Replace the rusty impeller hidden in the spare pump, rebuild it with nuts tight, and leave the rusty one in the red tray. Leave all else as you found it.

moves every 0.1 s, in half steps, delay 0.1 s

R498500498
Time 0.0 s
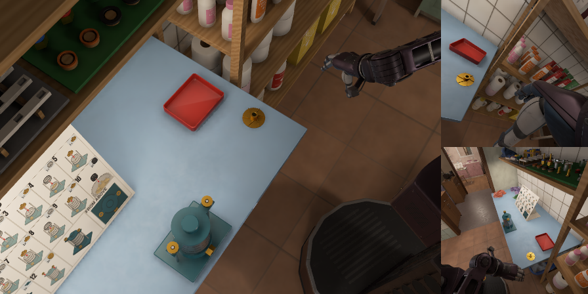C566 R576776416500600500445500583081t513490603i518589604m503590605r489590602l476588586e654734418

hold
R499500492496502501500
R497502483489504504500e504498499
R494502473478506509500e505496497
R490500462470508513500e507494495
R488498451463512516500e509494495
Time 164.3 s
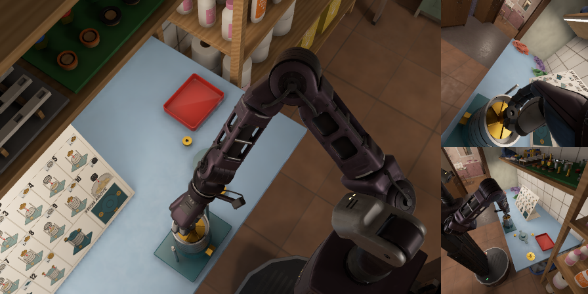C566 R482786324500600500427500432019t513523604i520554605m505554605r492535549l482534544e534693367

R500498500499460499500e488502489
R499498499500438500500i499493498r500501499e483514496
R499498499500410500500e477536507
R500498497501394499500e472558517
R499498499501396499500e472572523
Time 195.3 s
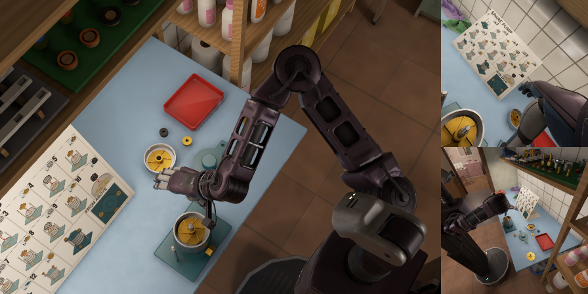C566 R478776335492600503409491540081t513476596i518602596m503603597r490603594l476597578e536706378

R530516432500500497500e459478443
R518526460
R508520482
hold
hold
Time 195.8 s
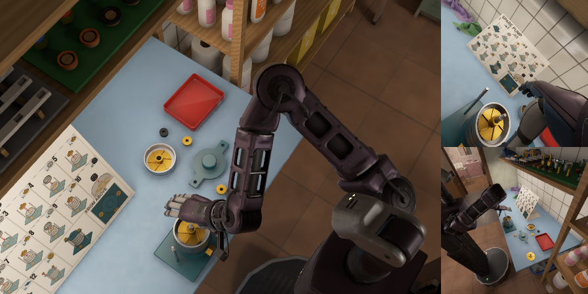C566 R484780323493600503409493540081t513476596i518602596m503603597r490603594l476597578e527701366

hold
hold
R500520497
R500542497
R500560497
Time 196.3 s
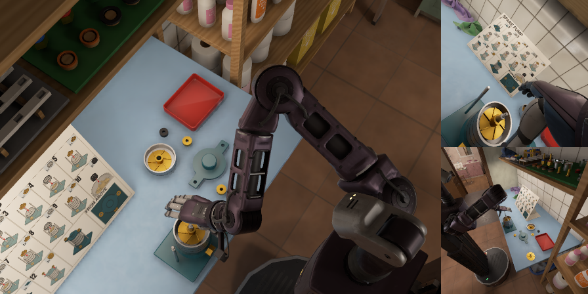C566 R484782322493600503409493540081t513476596i518602596m503603597r490603594l476597578e526702366

R500568497e471552494
R500562497e475548493
R502550496e482540495
R501538499e489532499
R501528499e492524500
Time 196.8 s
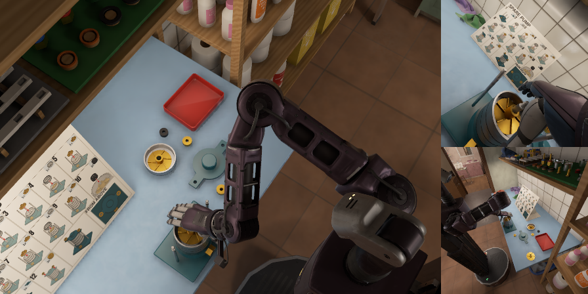C566 R484797322494600503409493540081t513476596i518602596m503603597r490603594l476597578e520714365

R500516497e494514500
hold
hold
hold
Rt500505503i500495504m500495504r500495504l500495504
hold
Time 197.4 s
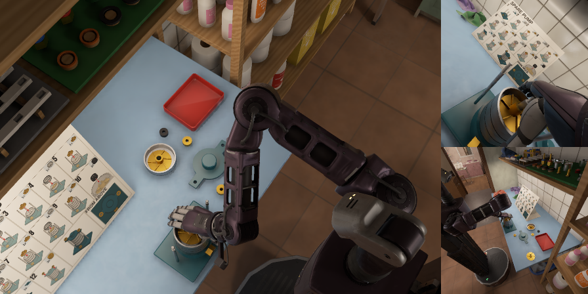C566 R484800322493600503409493540081t513476596i518602596m503603597r490603594l477597579e518718365

Ri500494504m500494504r500494504l500494505
Rt500502501i500497501m500494503r500493504l500492505
Rt500503501m500494503r500494503
Rm500494503r500494503l500496502
Rt500503502m500499500r500494502
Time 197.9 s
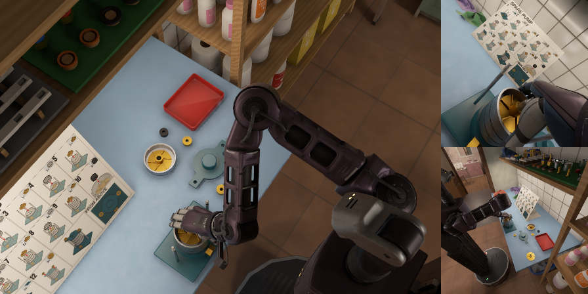C566 R484800322493600503409493540081t513482599i518598599m503595603r490593600l477585587e518717365

Rt500503502i500500501m500501499l500501500
Rt500504502i500501500m500501499r500496501l500504498
Rt500506503i500499500r500501500l500505497
Ri500499500
Rt500505502
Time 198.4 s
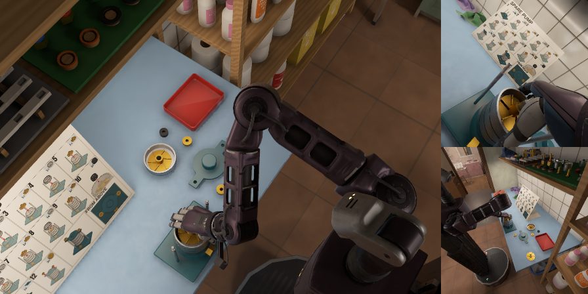C566 R484800322493600503409493540081t512488603i518598599m503595603r489591602l477588585e518717365

Rt500504501
hold
Rt500511503i500492503m500496501r500498501l499500500
Rt501526503i499486505m500491502r500496501
Rt501538501i499480506m500488502r500494502
Rt501537500
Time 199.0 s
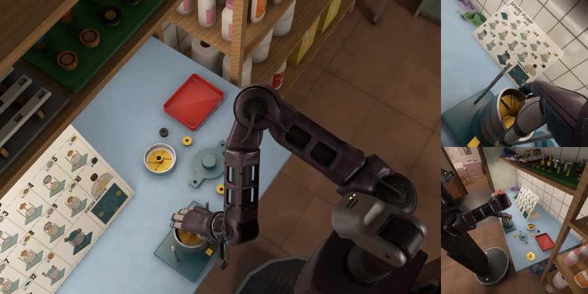C566 R484800322493600503409493540081t513496605i518596600m503594603r489591602l477587586e518717365

Rt501533500i499481505m500488502r501493502
Rm501487502r501494501
Rt500532500
hold
Rr502496501l500502499
hold
R500496500t499533500r502493502
R500488500500500503500
R500474497l500499501
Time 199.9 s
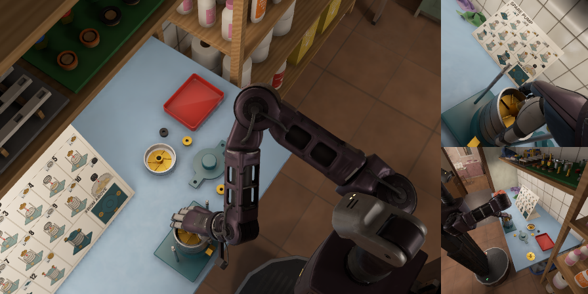C566 R484800322493600503409493540081t514497605i518596600m503594603r489591602l477588586e519717365

R500460497
R500452497
R500448497t498533500r502492502e517454498
R500448497e519452497
R501448499
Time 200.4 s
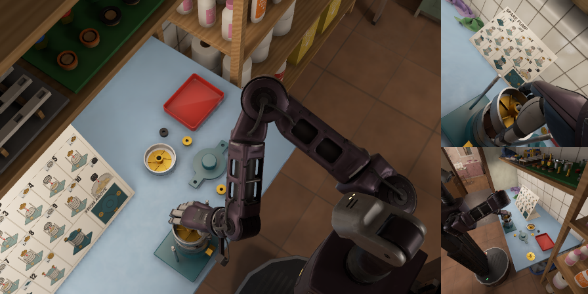C566 R484791322492600503409492540081t513498605i518596600m503594603r489591602l476587586e522710366

R501448499
R501448501
R503450521
R505456547t498532500i498481505
R510472577e571482555
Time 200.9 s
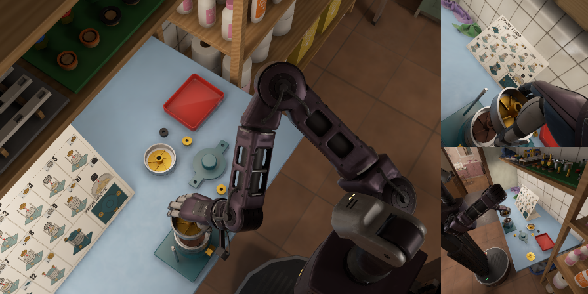C566 R484778324492600503409492540081t513497605i518596600m503594603r489591602l476587586e529700368

R513490598e582496564
R518500607e589510566
R526508606e593520564
R534524598e591544566
R539542588e593578570
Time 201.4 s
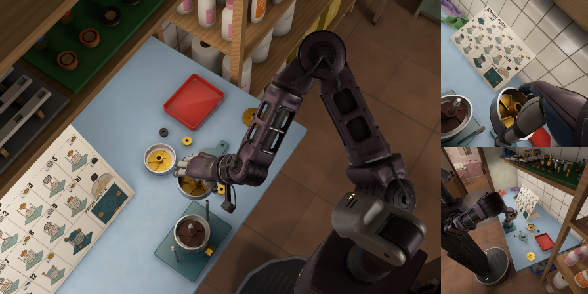C566 R488775349492600503409492540081t513497605i518596600m503594603r489591602l476587586e550700384

R544558579e590604564
R550566573e592604549
R557568567e600594534
R563566559e607586520
R568564552e606574507
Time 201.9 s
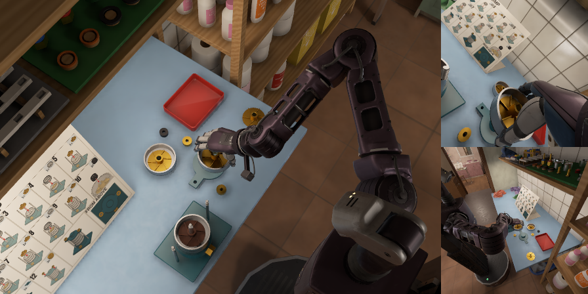C566 R500790370492600503409492540081t513497605i518596600m503594603r489591602l476587586e574723398

R573564548e602558497
R577564544
R580564541
R579564537500502500500e592534474
R572562532
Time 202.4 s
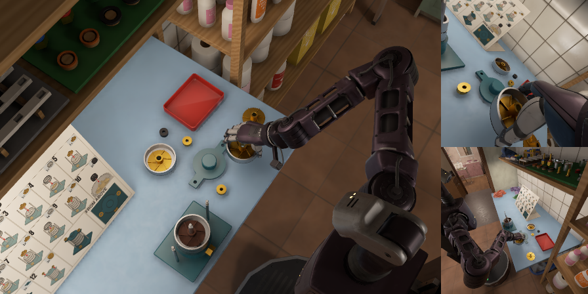C566 R519808382492600503409492540081t513497605i518596600m503594603r489591602l476587586e600737396

R550558522
R525552510
R506540500
R501526499
R500512497
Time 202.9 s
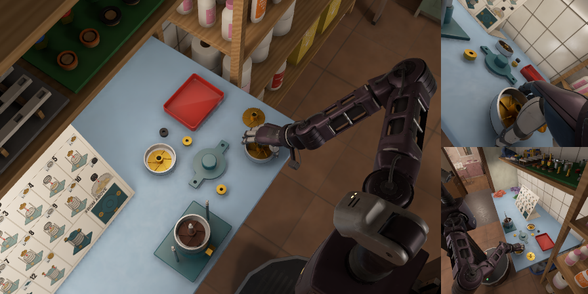C566 R530822388492600503409492541081t513497605i518596600m503594603r489591602l476587586e608743393

hold
hold
hold
R499498499
Ri497482505m502486502r503491502
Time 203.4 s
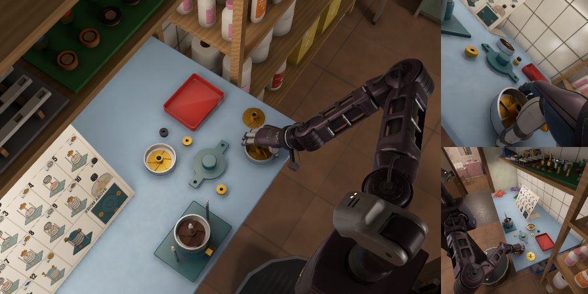C566 R530824387492600503409492541081t512497605i518596600m503594603r489591602l476587586e608743394

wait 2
Rt499527501i497485505m501489502r502492502
R499502499t499511501i499494502m500495501r501497501
R499500499t500499500i500501500m500501500r500501500l500501500
R499496499t500498500i500503498m500503498r500503498l500503498
R500480497t500497500i500504497m500505497r500505497l500504497
R499464499t500490496i500512490m500511492r501510493l500510492
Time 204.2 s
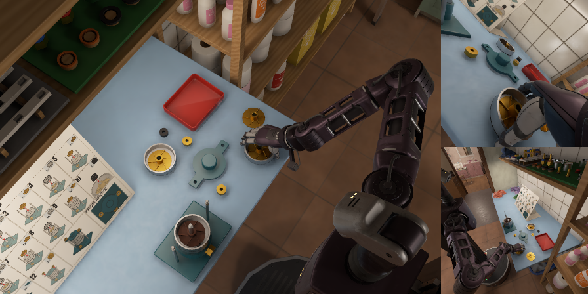C566 R530823388492600503409492541081t512493604i518599599m503597602r489593601l477588586e608743394

R500456500t501481489i500510492m500510493r500510493
R500460500t501484491i500504497m500503497r500507495
R499474499t500492495i500496504m500498501r500503498
Ri500494505
R499498499l499503497
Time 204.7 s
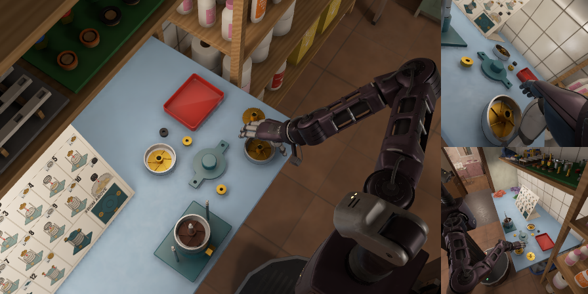C566 R530815387492600503409491541081t513476596i518605594m503604597r490603594l477595580e612740392

hold
Rl499503497
R492492494t501507504i500489507m500488507r500488508l500484510
R477476486t501512507i500488508
R455462474500500497500i500487507m500488506r500488507
R433454458t500508504i499485504m500488503r500487503l500490504
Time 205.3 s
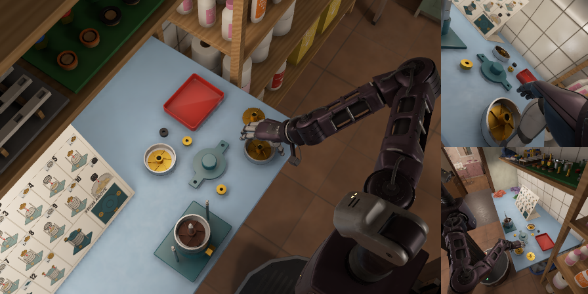C566 R528813387492600503409491541081t513482600i518595601m503595602r490595600l477584588e611740393

R418452448500500497500t500513503i500488502m500489502r500487501l500489502e405486529
R411450440500500497500t500513502i500489501m500488501r500488500l500488501e388484525
R413448436499500496500t500511501i500488500m500488500r500489500l500494500e383482516
R420448429t500511500i500489500m500489500r500489500l500497500e382478507
R427448425499498499500t500510500i500489500m500488500r500488500
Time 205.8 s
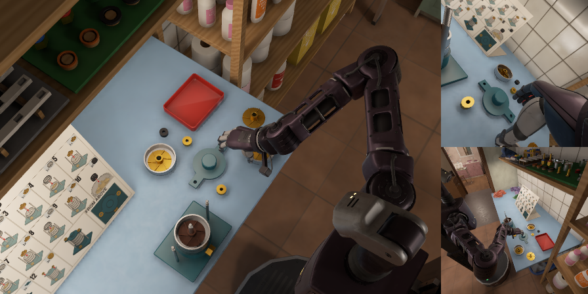C566 R508800374495600502409495541063t513500605i518575606m503577606r490577602l477567592e586737399

R432446419499498499500t500510500i500495500m500495500r500495500l500498500
R438444413497500497500t500509500i500495500m500494500r500495500e385456477
R447446408t500502499m500498499e382428461
R454446404500500497500t501513498i500490499m500493499e385408447
R460448399500500497500t500505499i500497499m500498499e392394428
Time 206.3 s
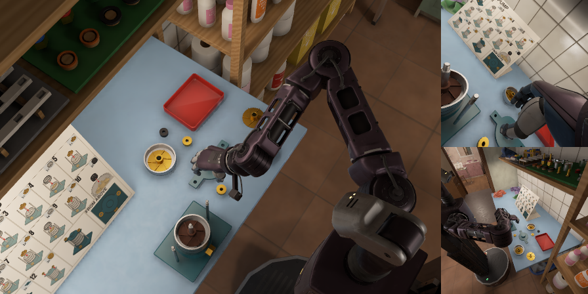C566 R492787353497600500409497541039t513513605i518564606m503565605r490565602l477565592e556726395

R466456399499500496500t501517497i500492498m500495499e405396413
R473464398t499496501i500505501m500501501e419404404
R479484411i500505501e434434412
R486510437499500499500e449474438
R492520464m500501500e466504468
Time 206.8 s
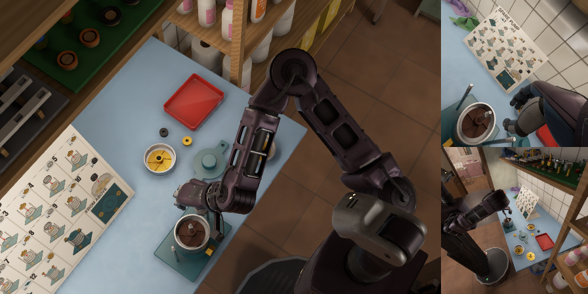C566 R483777328499600500409499541030t513519604i518561605m503562605r490565602l477565592e532702373

R496514487e485508489
Re497506500
hold
hold
R499520496
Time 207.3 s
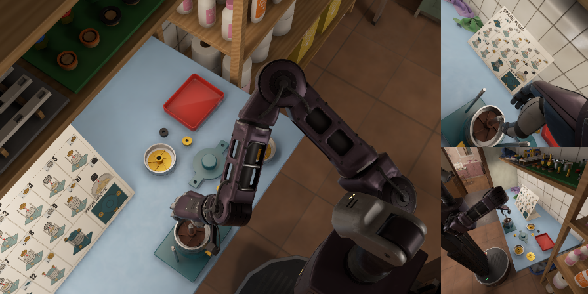C566 R482780324500600499409500541035t512516605i518563605m503563605r490565602l477565592e528703369

R499544496
R499566496
R500574497
R500570497e476552494
R501556499
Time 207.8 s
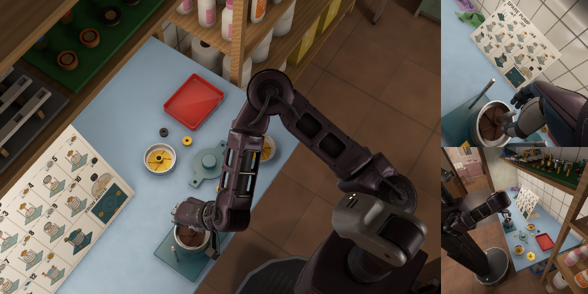C566 R482792324500600499409501541035t512516605i518563605m503563605r490565602l477565592e523713369

R500542497
R500532497
R501518499
R501506499
hold
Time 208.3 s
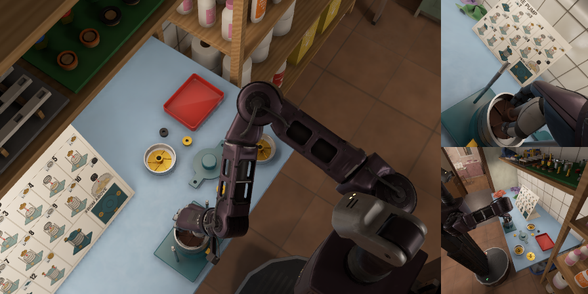C566 R482802324500600499409500541035t512516605i518563605m503563605r490564602l477565592e520721368

hold
Rt500506500i500495500m500495500r500495500l500496500
hold
Rt500506500i500494500m500495500r500495500
Rt500505500i500494500m500495500r500495500l500496500
Rt500505500i500494500m500495500r500495500l500496500
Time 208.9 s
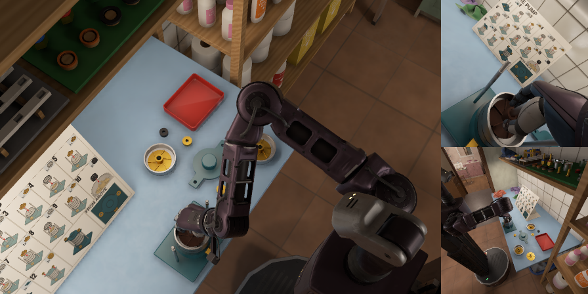C566 R482802324500600499409500541025t512521605i518558605m503559605r490560602l477562592e520721369

Ri500494500m500495500r500494500l500495500
Rt500499500i500494500m500495500r500494500l500495500
Ri500499500m500495500r500494500l500494500
Rm500494499r500494500l500494500
Rm500494499r500494500l500494500
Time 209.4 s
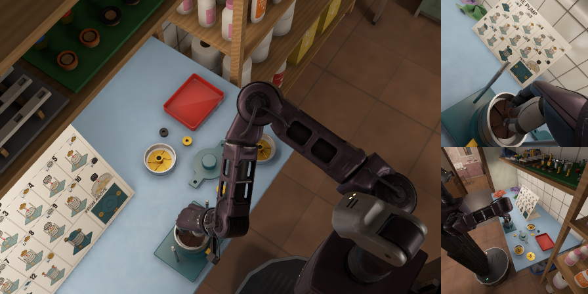C566 R482802324500600500409500541017t512522605i518552606m503551606r490551602l477554592e520721369

Rt501509498i500494498m500499499r500495500l500494500
Rt501515496i499491497m500498498
Rt502519495i499489497m500497498
Rt501514496i499491497
hold
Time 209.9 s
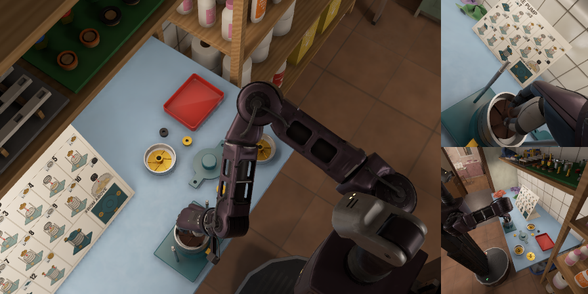C566 R482802324500600499409500541014t512524604i518552606m503550605r490544603l477547592e520721369

hold
R499480499
R500458497
R500444497e514450501
R501438499
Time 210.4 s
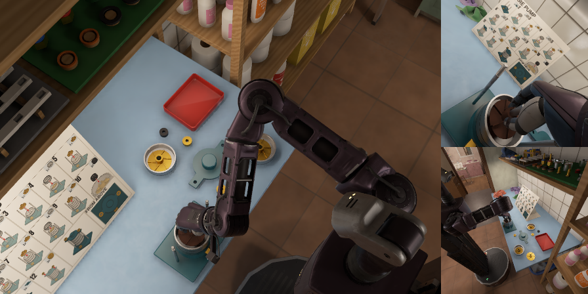C566 R482799324500600499409500541014t512524604i517552606m503550605r490544603l477546592e521718369

R500436497i500490497
R500438497t502515495i500489497m501496498
R500438497t502517495m501495498
R500440503i499487496e525454501
R500446521e537460515
